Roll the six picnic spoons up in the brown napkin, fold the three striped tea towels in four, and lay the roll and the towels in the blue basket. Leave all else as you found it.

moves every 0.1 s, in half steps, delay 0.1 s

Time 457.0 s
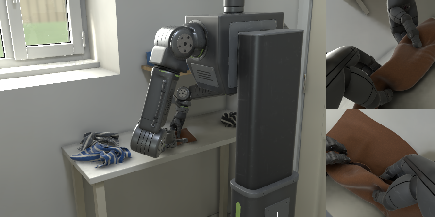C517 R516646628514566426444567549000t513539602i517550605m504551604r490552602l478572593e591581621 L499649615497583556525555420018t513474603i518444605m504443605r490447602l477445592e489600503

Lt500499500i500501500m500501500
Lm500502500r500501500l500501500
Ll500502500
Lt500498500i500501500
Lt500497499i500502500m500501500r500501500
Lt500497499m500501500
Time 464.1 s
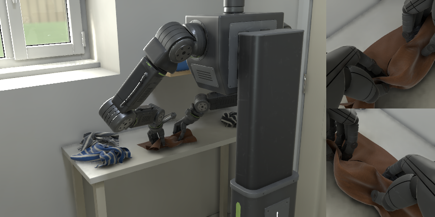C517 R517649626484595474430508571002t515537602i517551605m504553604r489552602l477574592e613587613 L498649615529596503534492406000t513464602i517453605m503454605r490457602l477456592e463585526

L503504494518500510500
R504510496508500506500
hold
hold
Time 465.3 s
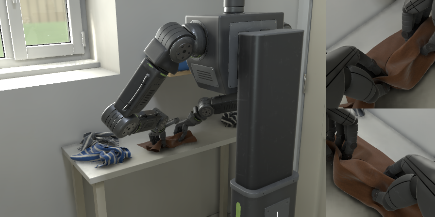C517 R518649625478596483430497572002t515539601i517554605m503553605r489554602l477572593e616590608 L499650614524596512534504406000t513464603i518452605m503454604r490456602l477455592e465588521

R506510492t497480503i500505500m500506500r500505500l500491499 L504500493t500515502i500490501m500490501r500490500l500491500
R506510492t496480504i500502501m500502500r500501500l499494499 Lt500507501i500496501m500497501r500495500
R506510492t496474503i500506500m500506500r500506500l500502499 L504500493t500508500i500493500m500493500r500492500l500492500
R506510492t496477503i500502500m500502500r500502500l500501499 L504500493t500502500i500498500m500499500r500497500l500496500
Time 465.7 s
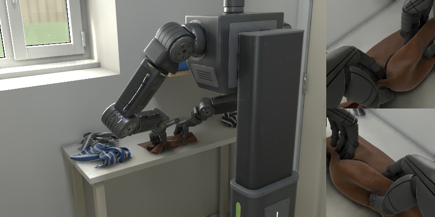C517 R519650624479596483430498572019t514526604i517557606m503557605r489557602l477560592e617590608 L500650613524596512534504406017t513476604i517446606m503446605r490447602l477445592e465588520

R504502493t497479500i500506500m500506500r500506500l500506499 L504498493t500507500i500493500m500493500r500492500l500492500
R506500492t498487500i500502500m500502500r500503501l500503500 L506498492t500502500i500498500m500498500r500497500l500497500
R505500490t498487498i500506500m500506500r500508500l500505500 L506498492t500507500i500494500m500493500r500493500l500493500
R505502490503500500500m500505500r500508500l500504500 L504500493t500502500i500499500m500498500r500498500l500499500e496496501
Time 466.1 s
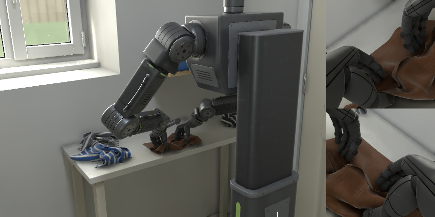C517 R519650624479596483430498572044t512506605i517562605m503562605r489563602l477565592e618590607 L500650612524596512534504406027t513481604i517441605m503441605r490440602l477438592e465589519

R503502492t500494499i500506500m500506500r500509500l500505500 L504500493t500506500i500494500m500494500r500494500l500494500
R504502493t500495499i500506500m500506500r500510500 L504500493t500502500i500498500m500498500r500498500l500498500
R504500493t500497500 L504498493t500507500i500493500m500493500r500493500l501495500
R504500493t501496500i500505500m500505500r500508500l500504500 L504498493t500502500i500498500m500498500r500498500l500498500
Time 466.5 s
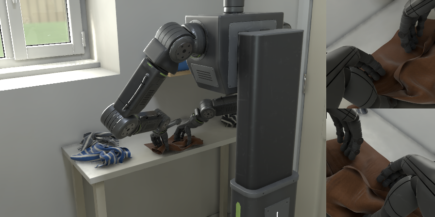C517 R519651622479596483430497572056t512500603i518569606m503569605r489573602l477570592e618591606 L501650611524596512534504406037t513486604i518436605m503436605r489435602l476434592e465588519

R504500493t501498500m500505500 L504498493t500506500i500494500m500494500r500494500l500493500
R503496494i500503500r501500500l500505500 L504496496t500502500i500498500m500499500r500499500l500498500
R503492494t501500500m500503500r500497500 L503490497499500499500t500507500i500493500m500494500r500493500l501496500
R502484496500500500500i500502500l500502500 L501484499t500502500i500498500m500498500r500498500l500499500
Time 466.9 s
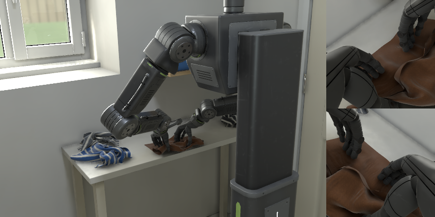C517 R520650622479596483430497572062t512499603i518574606m503574605r490578602l477576591e619591606 L502650610524596512534503406047t513491604i518431605m503431605r489430603l477428592e465588518

R501480499499502499500t500501500l500501500e501490513 L501478499499500499500t500505500i500495500m500495500r500495500l500497500
R499476501t500502501i500502500m500501500r500501500l500501500 L500476500499500499500t500502500i500498500m500498500r500498500l500497499
R499474501497500500500t500503501r500501500 L499474501497500500500t500504500i500497500m500496500r500497500l500496499
R499472501497500500500t500502501m500502500l500501499 L499472501496500498500i500498500r500498500l500497499
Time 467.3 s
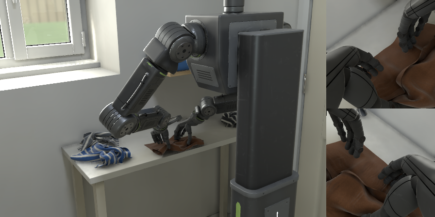C517 R520647622479596483431498572063t513500604i518575606m503575605r490576602l477577591e619590607 L502646610525596511534502406056t512495605i518426606m503426605r489426603l477425591e464587518

R500472503496500498500i500501500r500501500 L499472501i500498500r500498500l500498499
R499472501m500501500 L500472500m500499500
L500482500499500499500t500501500
hold
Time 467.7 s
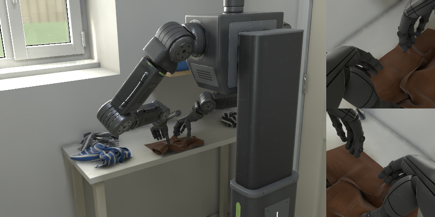C517 R520643622480596481431500572062t513502605i518576606m503577605r489577602l477575592e619588609 L501641611525596510534500406061t512497605i518424606m503424605r489424603l477424591e462586519

R501496499
hold
hold
R501500504500502497500t500502500i500498500m500498500r500498500l499501500 L497498503t500498500i500502500m500502500r500502500l499499500
R503500509502504496500t500504500i500499500m500499500r500495500l499499500 L493498507499498501500t500495500m500501500r500504500l499501500
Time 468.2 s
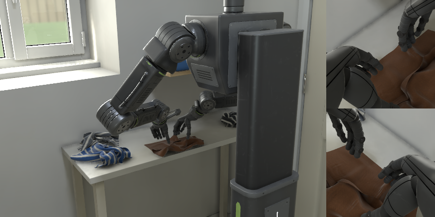C517 R520642622480596481431500572062t513502605i518577606m503577605r489577602l478575592e620588610 L501641611526596509534500406061t512498605i518424606m503424605r489423603l477425592e462585519

R502500514503506494500t501517499i500492500m500495499 L490498510t501482499i500508500m500505499
R502498514503506494500t500503500i500497500m500496500r500496500l500497500 L490500510498496504500t500497500i500503500m500504500l500503500
R502498514503506494500t500502500i500496500m500495500r500497500 L490500510498496504500t500499500i500504500m500505500r500503500
R502498514503506494500t500506499i500497499r500495500l500496500 L490500510t500495499i500504499r500505500l500504500
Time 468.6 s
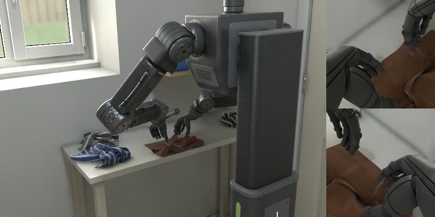C517 R520642624482597483433501574047t513512605i518571606m503573605r490572602l477573592e619588610 L500641612525596509535499406046t513487604i518430606m503428605r489427603l477427592e462585521

R502498514503506494500t501520496i500491499m500495499 L490500510497496503500t500499500i500502500r500501500l500502500
R502500514504506493500t500502500i500497500m500496500r500496500l500496500 L490500510t500496500i500502500m500502500r500505500l500505500
R502500514504506493500t499498501m500498501r500497500l500497500 L488500511497496503500t501486498i500508499m500506499l500503500
R504500516503506494500t500502500i500496500m500498500r500495500l500495500 L488500511t500497500i500505500m500505500r500505499l500504500
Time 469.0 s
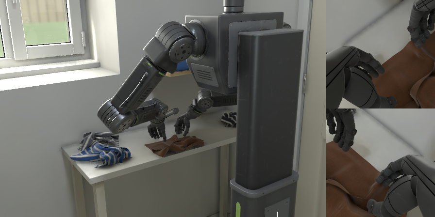C517 R520642627485598485436502577031t514522603i518565605m503568604r490567602l477569592e617588611 L498641614523597508537499407043t513487604i518432605m503431605r489431603l477431592e462585522

R504498516503506494500t500499500i500498500m500498500r500498500l500498500 L490498510498496504500i500504500m500505500r500504499l500503500
R502498514503506494500t500501500i500495500m500495500r500495500l500496500 L490498510t500497500i500503500m500501500r500505500l500505500
R502498514504506496500i500497500l500497500 L490500510497496503500t501483495i500509498m500504499
R502500514504506496500t500502500i500495500m500495500r500495500l500495500 L488500508t500498500i500504500m500504500r500503500l500504500
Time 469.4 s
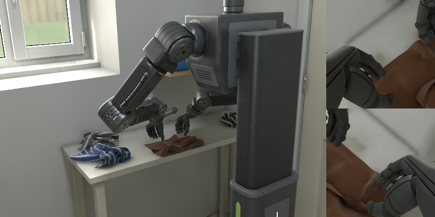C517 R521642630488598487439503579033t513519604i518563605m503565605r490563602l477565592e616588611 L496641616521597507539498408031t513481604i518438605m503437605r489437602l477436592e462585524

R502500514503506494500i500496500m500495500 L490500510499496501500r500504500l500503500
R502498514504506493500t500506499m500498499r500496500l500496500 L488498511500496503500t499505503i500501502m500504501r500505500l500505500
R502498514504506493500t501517496i500492498m500496499r500497500l500497500 L488500511498496504500i500502500m500504500
R504498516503506494500t500502500i500496500m500496500r500496500l500496500 L488500511t500497500i500505500m500505500r500505500l500505500
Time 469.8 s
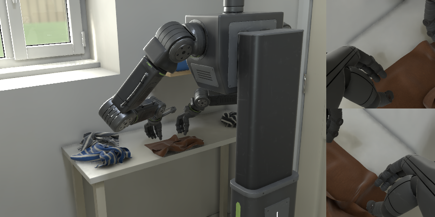C517 R521642633491599490442503581025t513521604i518558605m503559605r490558602l477560592e614588611 L494641618520598506541497409023t513478604i518443605m503441605r489442602l477441592e463585526

R502500514503506494500t499500502i500497501r500496500l500496500 L490500510497498503500i500502500m500503500
R504500513503506494500t499497502i500498501m500497501r500495500l500495500 L490500510497498503500t501490497i500506498m500502499r500505500l500504500
R503502511503506494500i500497500m500496500 L491502508497496503500t500499500i500502500m500502500r500502500
R503504511503506494500t500502499m500499500 L493504507t500497500i500502500m500501500r500502500
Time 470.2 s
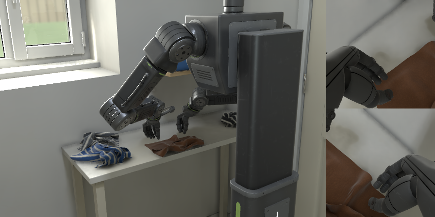C517 R522642636494599492445504583016t513526604i518553606m503555605r490553602l477555592e613588612 L491642620518598505543497410015t513473604i518447605m503445605r489447602l476446592e463584528

R503510509t501512497i500493498m500497499 L494510505t501487495i500508498m500504499
R501516504t500501500i500499500m500498500 L496516501t500500501i500501500m500503500e501500507
R501522501t501505499i500497499m500498500 L499522501t501492497i500505498m500503499e503502506
R501524499t501512495i500493498m500495499 L500524500t499507503i500496502m500500501e505504506
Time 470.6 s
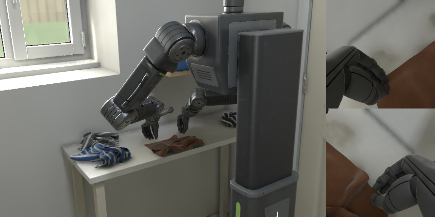C517 R522644638496600493447504585004t513533603i518548604m504552605r490551602l477553592e611589612 L490643621518598504544496410001t514465602i518453604m503449604r489449602l476447592e464585529

R501524499t500496501i500502500m500499500 L501526499i500497501m500500501e510506505
R501524499t499493502i500504501 L502524496e510506502
Rm500502501 L500518497e507504502
R500508497i500502501
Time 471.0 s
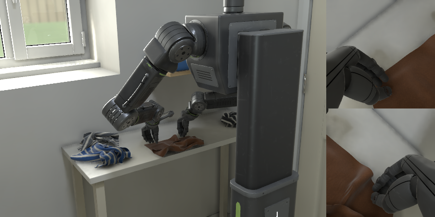C517 R522648638496600493447504585005t513532603i518548604m503550605r490551602l477553592e610590611 L490648622518598504544496410009t513471604i518450605m503449605r489449602l476447592e465585530

Lt500501500
hold
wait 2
R501500499 L503500497
R501502499 L503502497
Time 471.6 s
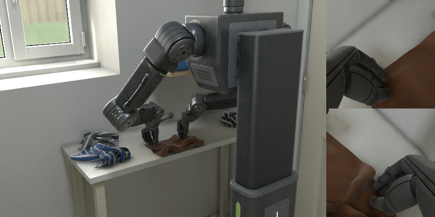C517 R522649638496600493447504585010t512528604i518551605m503551605r490551602l477553592e610590610 L490649622518598505544496410010t512472605i518450605m503449605r489449602l476447592e465586530

L501504499
R501502499 L501504499
R501502499 L501504499
R501504499 L501504499
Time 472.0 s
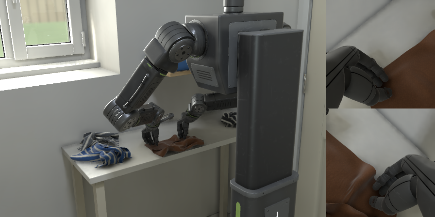C517 R522650638496600493447504585010t512528604i518551605m503551605r490551602l477553592e610590610 L490650622518598505544496410010t512472605i518450605m503449605r489449602l476447592e465586530

L501504499
R500504497 L501504499
hold
R500504497 L503504497
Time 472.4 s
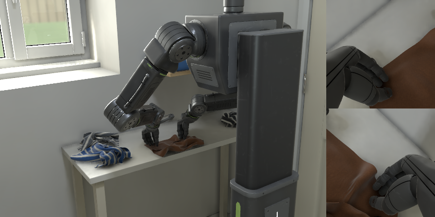C517 R522651638496600493447504585010t512528604i518551605m503551605r490551602l477553592e610590610 L490651622518598505544496410010t512472605i518450605m503449605r489449602l476447592e466586530

L503506497
R501504499
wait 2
L501504499500500500500m500499501
hold
Lr500499500
Rm500502501 Lm500498501
Ri500501500
R501502499 Lm500497502
R497502506 L496504504
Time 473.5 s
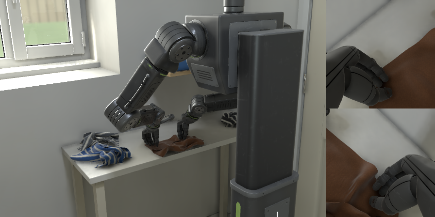C517 R522651638496600493447504585010t512528604i518550605m504550605r490551602l477553592e610590610 L490651622517598505544497410010t512472605i518450605m503450604r490449602l476447592e466587530

R492502515m499502502 L491504511r500499501
R488502522 L485504517
R488504525 L482504519m500495503r500498501
R487504524m500504502 L480504519
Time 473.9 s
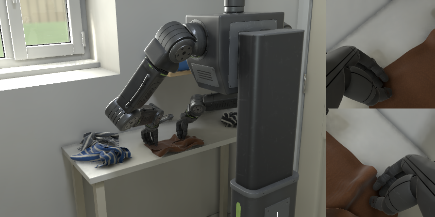C517 R521651640496600493447504585009t512528604i518550605m503548604r490551602l477553592e608590610 L489651624517598505544497410009t512472605i518450605m504452604r490451601l476447592e466586532

R487504524m500505502 L480506519m500494503r499497501
R487504524m500506503 L481506518m499493503r499496501
R487504527i500502501m500507503 L481506521m499492503r499496502
R487504527i500503501 L481506521m499491504
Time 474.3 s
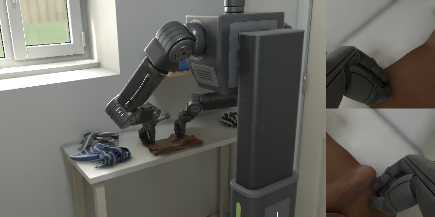C517 R518651644496600493447504585008t512528604i517549605m503548604r490551602l477553592e605589612 L486651627517598505544497410008t512472605i518450605m503452604r490450601l476447592e466585534

R487504527m500508503 L480506519r500496502
R488504525 L480506519m500491504r500495502
R487504527m499508503 L480506519m500490504
R487504527m499508503 L480506519
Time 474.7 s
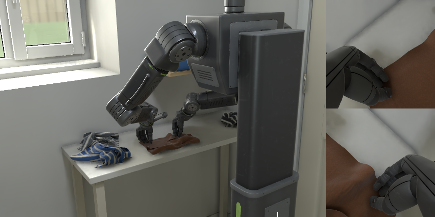C517 R516651648496600493447504585009t512528604i517550605m504549605r490551602l477553592e602589613 L482651630517598505544497410009t512472605i518450605m503451605r490450602l476447592e467584537

R487504527i501503501m499508503 L481506518r499495502
R488504525 L481506518m499490504
R488504525m500508504 L480506519
R487506524 L480506519r499495501
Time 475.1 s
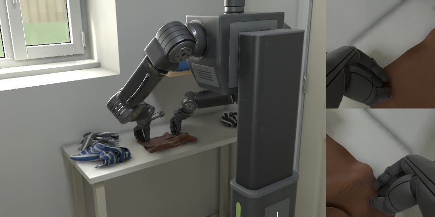C517 R514651653496600493447504585010t512528604i518551606m503550605r490551602l477553592e598588614 L479651634517598505544497410010t512472605i518450605m503450605r490449602l476447592e467583540

R487506524i500502500m500508503 L480508519
R487504524i500501500 L480506519m500490503
R488504525 L480506519
R487504527 L480506519
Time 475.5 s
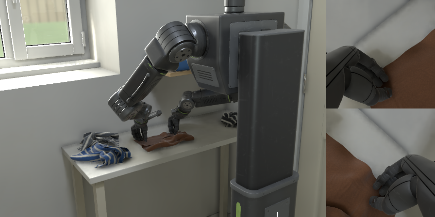C517 R511651657496600493447504585010t512528604i518552605m504550605r490551602l477553592e594586616 L476651637517598505544497410010t512472605i518450605m503449605r489447602l476447592e467582544

R487504527 L482506519r500498501
R488504525i499500500 L481506518
R488504525 L481506518
R487504524i500499500 L480506519m499492503r500499501
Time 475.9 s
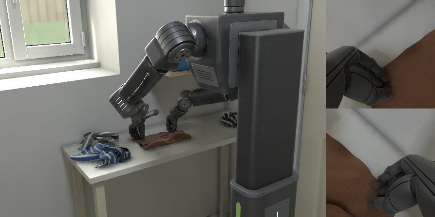C517 R509651661496600493447504585011t512528604i518552606m504551605r490551602l477553592e590585617 L473651641517598505544497410011t512472605i518450605m504448605r489447603l476447592e468580547

R487504524m499507504 L480506519m499493503
R487504527 L480506519r500499500
R488504525 L481508518
R488506525 L481506518m499493504
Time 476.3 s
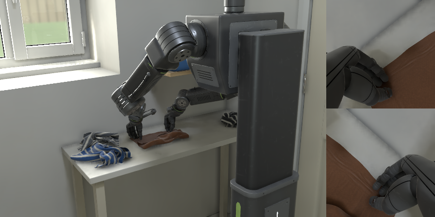C517 R506651665496600493447504585010t512528604i518551606m503550605r490551602l477553592e586583618 L470651644517598505544497410010t512472605i518450605m503449605r490448602l476447592e470579551

R489506524m499509503 L481506518
R492506518 L486506511
hold
L494506500r499500501
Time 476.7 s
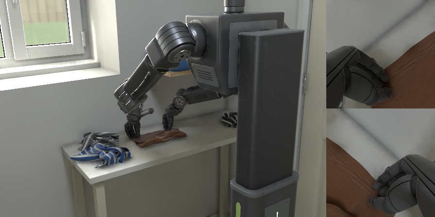C517 R504651669496600493447504585010t512528604i518551606m503550605r490551602l477553592e581581618 L468651647517598505544497410009t512472605i518450605m503451605r490448602l476447592e472577555

Lm499490504
Rm499510504 Lm499489504
R503502500500500500500t500498500i500501500m499512503r500502500l500502500 L497506497t500502500i500498500m499487503r500497500l500498500
R504494499503500500500 L499498496498498504500
R506484497506500500500t500497501i500503500m500513503r500503500l500503500 L499486493500496508500t500502500i500498500m500487503r500496500l500498500
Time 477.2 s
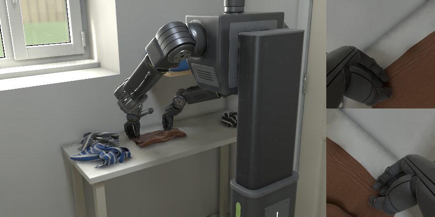C517 R504651669496600493447503585011t512528604i518551606m503551606r490551602l477553592e581581618 L467651647517598505544497410010t512472605i518449605m503450605r489448603l476447592e472577555

R506476495508500500500m500509502 L500478492501494513500t500503500i500497500m500487502r500497500l500498500
R507470493510500502500t500497500i500503500m500503499r500503500l500503500 L502470490502494514500l500497500
R509468489510500502500t500497500i500503500m500495498r500503500 L506470486502494514500t500503500i500497500m500503498l500497500
R509472486507500502500t500498500i500502500m500493498r500502500 L508472479501494513500t500503500i500497500m500506498r500498500l501497500
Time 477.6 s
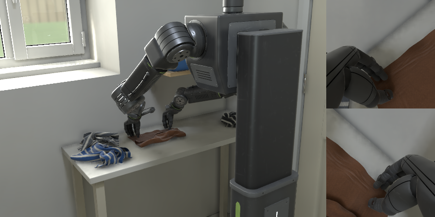C517 R505648669496600498447500585022t512525605i518554606m503563608r490555602l477556592e585582619 L467648647511599506546500411022t512475605i518446605m503435608r489444603l476444592e469578552

R510476485506500500500t500497500i500502500m500496498r500502500l499502500 L511478476501494510500m500506498l501497500
R510482482i500502500r500502500l499502500 L512482472500496508500t500503500i500497500m500502499r500497500l500497500
R515486481t500497500i500503500m500501500r500503500l500503500 L514486468500496506500
R515488478501500499500m500501500r500502500l500502500 L517488465498496504500t500503500i500497500m500499500r500498500l500498500
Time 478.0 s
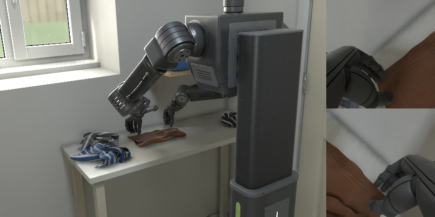C517 R507644667495600502447496585023t512521605i518557606m503558605r490557602l477559592e590583618 L468644643504600506549504413024t512478604i518443605m503441605r489442603l477440592e467579548

R516488476t501498500i500503500m500502500r500503500l500503500 L518486464498496504500m500498500r500498500l500498500
R516488476503500497500i500501500r500501500l500502500 L518488464497498506500t501503500i500498500l500498500e486502477
R516490476t500497500i500502500m500503500r500503500l500503500 L517488462497498506500i500498500m500498500r500498500l500498500e486500480
R515488478t500498500r500501500l500501500 L517488462497496506500t500503500i500498500m500498500r500498500l500498500
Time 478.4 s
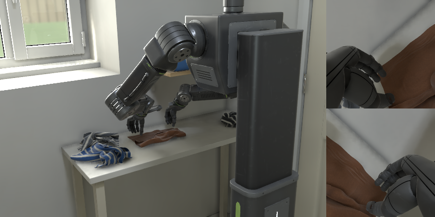C517 R509642663496600503447496585028t513519605i518560606m503559605r490560602l477562592e594585618 L471642637501600506551504414029t512481604i518440605m503440605r489439603l477438592e465581542

R515488478503500500500t500497500i500503500m500503500r500503500l500503500 L517488462i500498500m500498500r500497500l500497500
R515488478l500502500 L517490465498496504500t500502500m500498500l500498500
R510492485 L512492475
R506496492501500499500 L507496487
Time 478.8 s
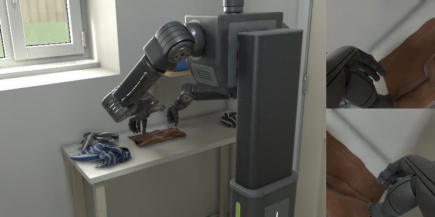C517 R512640660497600504447495585034t513516605i518562606m503563605r489563602l477565592e598585617 L473640631498600504553505415034t512484604i518438605m503437605r489437603l477435592e463581538

hold
hold
hold
Rt500502500i500499500r500498500l500498500 Lt500499500m500501500r500502499l500501500
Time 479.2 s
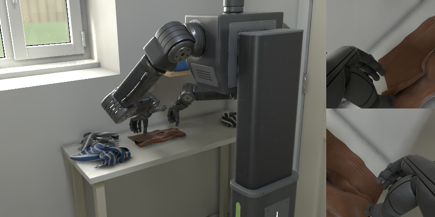C517 R512639659497600505447495585034t513516605i518563606m503563605r489564602l477565592e599586617 L474640629497600504553505415035t513484604i518437605m503437605r489436603l477435592e463581537

R500502500t500501500m501499500 L501502499i500501500
R497506503497500500500t500503500i500498500m501498500l500499500 L503508500497500500500t500498500m500502500r500502500
R494510503496500498500t500505499i500497499r500498500l500498500 L501510501t500495500i500502500l500502500
R494512503t500501500i500498500m500499500r500499500l500499500 L501512501496500498500t500499500i500501500l500501500
